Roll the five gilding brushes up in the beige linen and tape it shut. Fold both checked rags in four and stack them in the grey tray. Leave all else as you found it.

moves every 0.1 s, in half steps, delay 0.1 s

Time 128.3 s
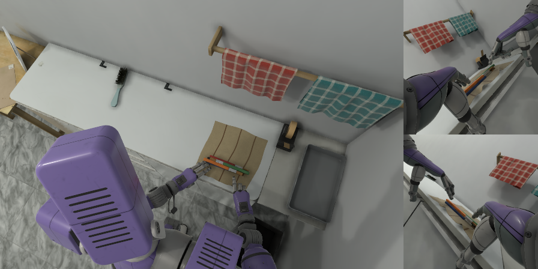C568 R514788295494582557491443581075t515488623i518605624m505550602r490540587e533727184 L475788313546582534434558452096t515512622i521396625m504394625r488393622e372748250

Rm502532507r500545512
Rm501517500r500524499
Rr500510498
hold
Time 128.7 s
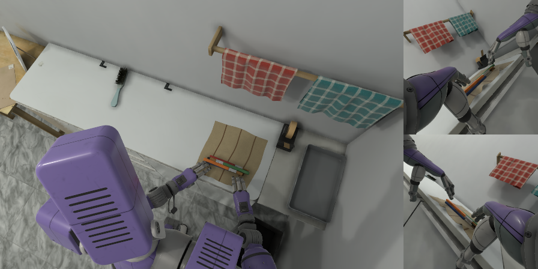C568 R514788295494582557491443581096t515488623i521606624m504602626r488600623e533727184 L475788313546582534434558452096t515512622i521396625m504394625r488393622e372748250

Rm500501500
hold
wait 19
R504508497 L498506500
R507516495 L496516501
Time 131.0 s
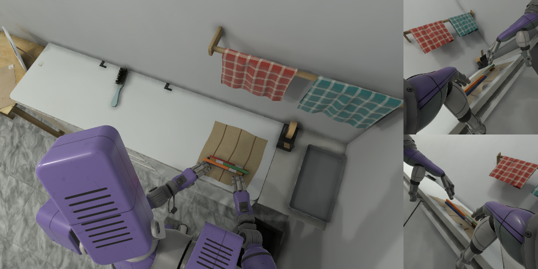C568 R514788295494582557491443581096t515488623i521606624m504606625r487606621e533727184 L475788313546582534434558452096t515512622i521396625m504394625r488393622e372748250

R513522492 L494524501
R516528489500502500500 L492528501
R514524489 L492524499
R509518492 L494518499498500500500
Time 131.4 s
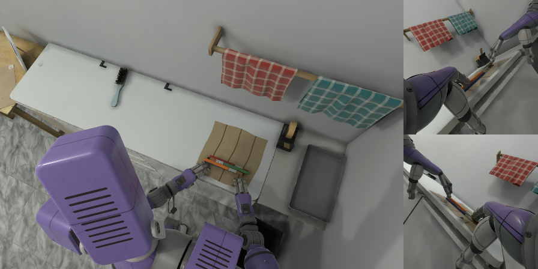C568 R517793293494582557492443581096t515488623i521606624m504606625r487606621e538725188 L473793313546582534434558452096t515512622i521396625m504394625r488393622e373748249

L498510500
R502504498
hold
R500500500
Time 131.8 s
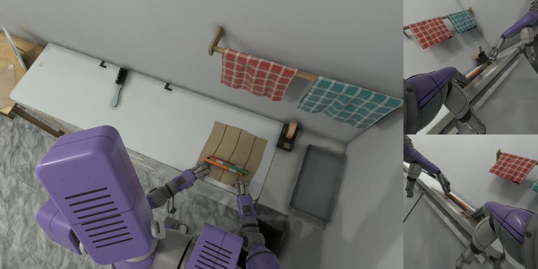C568 R518795292494582557491443582096t515488623i521606624m504606625r487606621e539725188 L473795313546582533434557452096t515512622i521396625m504394625r488393622e373748249

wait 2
R500502500 L500502500
R500506500 L500506500
R500506500 L500506500
R500506500 L500506500
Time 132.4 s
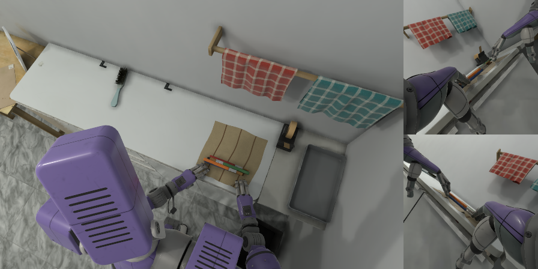C568 R518796292494582557491443582096t515488623i521606624m504606625r487606621e539725188 L473796313546582533434557452096t515512622i521396625m504394625r488393622e373748249

R500506500 L500506500
R500506500 L500506500
hold
hold
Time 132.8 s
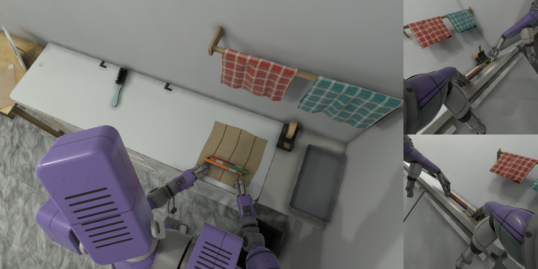C568 R518797292494582557491443581096t515488623i521606624m504607625r487606621e539726189 L473797313546582533434557452096t515512622i521395624m504394625r488393622e374748249

R500502500
L500502500
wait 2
Rm501498500
Li501499500
hold
Li501499500
Rm500498501
Li500501500
Li499500500m499502501
Li499500500
Rm500497500
hold
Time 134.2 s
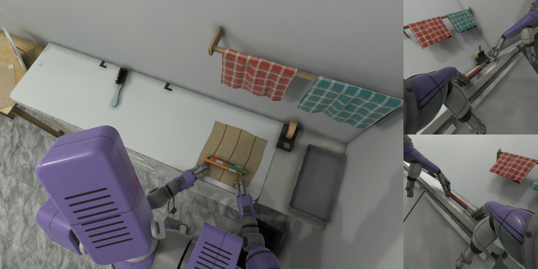C568 R518797292494582557491442581096t515488623i521606624m504607625r487606621e539726189 L473797313547582534434557452096t515512622i521394624m504393625r488393622e374748249

hold
Rm500497501 Lm500503500
hold
hold
Lm501503501
hold
hold
Rm499497501
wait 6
R500504500m500497500 L500504498
R499504496 L497506496
R497504492m501496501 L495504493
R496504489i501499501 L494504489
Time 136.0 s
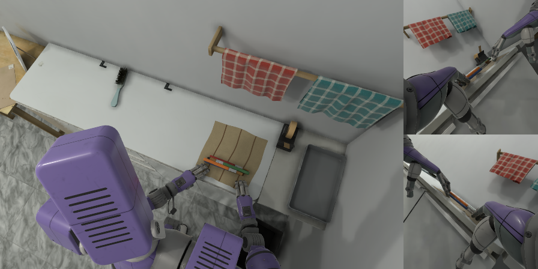C568 R518797291494582557491442581096t515488623i521607624m503607625r487606621e539725189 L472797312547582534434558452096t515512622i521393624m504392625r488393622e374748248

R495504485 L494504487m500505501
R497502484e506490497 L494502487
R498502486i500498501m500494501 L492502487i501501501m500506501
R498504486 L492504487
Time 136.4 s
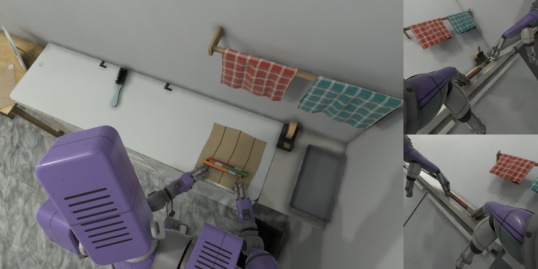C568 R517797288494581558492442581096t515488623i521606624m504607625r487606621e539724188 L471797309547582534434558452096t515512622i521394624m504392625r488393622e373746245

R495504485 L492504487
R495504483 L492504487m500506501
R497504484 L494504487
R498504486 L494504487i500501501
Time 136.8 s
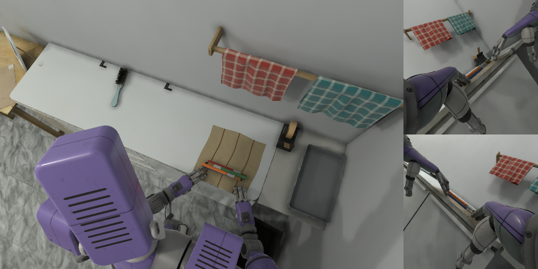C568 R516797285494581558491442581096t515488623i521606624m504607625r487606621e539722186 L469797306547582534434558452096t515512622i521394624m504393625r488393622e372745242

R497504484 L491504485
R497504484i500498501m500494501 L492504487m500506501
L495504493
R499504496i499497501 Lm500507501
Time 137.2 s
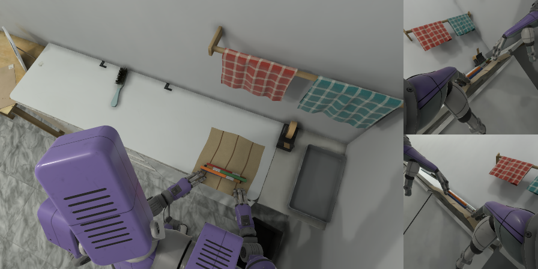C568 R516797283494581558491442581096t515488623i521606624m504607625r487606621e540721185 L468797304547582534434558452096t515512622i522394624m504393625r488393622e372744239

Li499502501
hold
hold
hold
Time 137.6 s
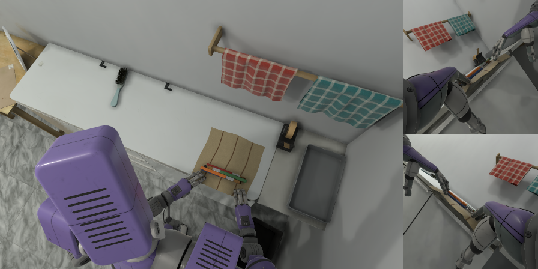C568 R516797283494581558491442581096t515488623i521606624m504607625r487606621e540721185 L468797304547582534434558452096t515512622i521394624m504393625r488393622e372744239

hold
Lm500507501
hold
Rm499494501
hold
hold
Lm500507501
hold
Ri500498501
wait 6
Rm500493501
Li499502500
hold
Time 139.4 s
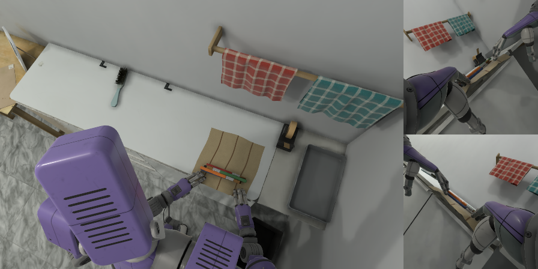C568 R516797283494581558491442581096t515488623i521606624m504607625r487606621e540721185 L468797304547582534434558452096t515512622i521394624m504394625r488393622e372744239

Ri500497501
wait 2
Lm500507502
hold
Rm499494501 Li500503501
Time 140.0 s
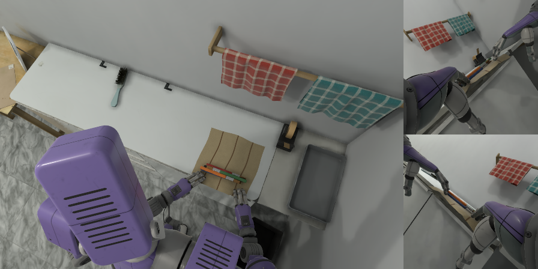C568 R516797283494581558491442581096t515488623i521606624m504606625r487606621e540721185 L468797304547582534434558452096t515512622i521395624m504394625r488393622e372744239

Li500504501
Li500505502m499507501
Li500506502
Li500508502
